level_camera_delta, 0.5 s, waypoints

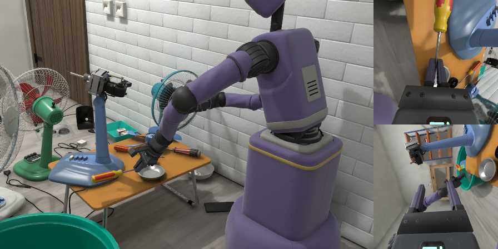R 15 533 1478, -89 0 -46, 0 100 0, 46. L -159 695 1219, -56 81 15, -44 -45 77, 5. Camera 1053, 1 39 92, 100 -3 0

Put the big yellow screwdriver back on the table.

R500500500500500500500 L482556498501491500495
